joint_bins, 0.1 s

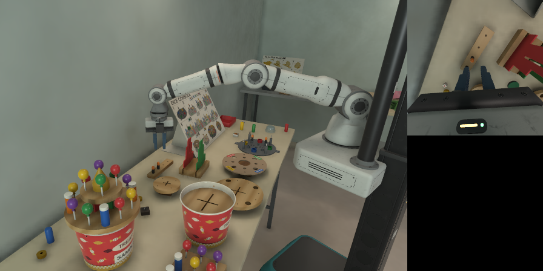R joints -46 72 39 0 70 76, 582 541 124, 0 -1 -100, -50 -86 0, 24. Torso joints 541. Base. Camera -346 1158 642, 67 -63 -39, -67 -74 4

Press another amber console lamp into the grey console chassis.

128 132 125 128 127 128 55 128 128 128 128
